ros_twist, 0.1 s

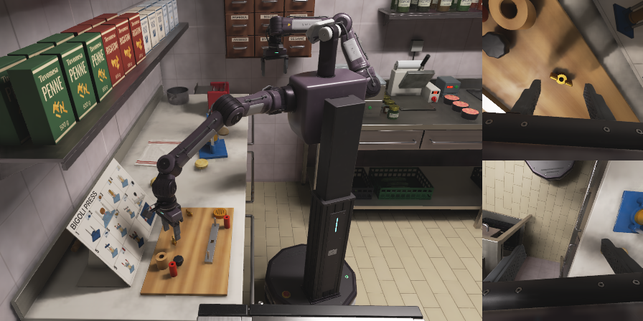R 438 74 430, 0 0 -100, 0 100 0, 110. L -186 737 69, 1 0 -100, 89 45 1, 62. Base. Camera -1226 774 973, 82 -25 -51, -30 -95 -2

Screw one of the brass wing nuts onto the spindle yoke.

right_twist: {linear: {x: 0.000, y: 0.000, z: 0.000}, angular: {x: 0.00, y: 0.00, z: 0.00}}
right_gripper: {position: 0.110}
left_twist: {linear: {x: 0.004, y: -0.002, z: -0.009}, angular: {x: 0.01, y: 0.02, z: 0.00}}
left_gripper: {position: 0.062}
cmd_vel: {linear: {x: 0.000, y: 0.000}, angular: {z: 0.00}}
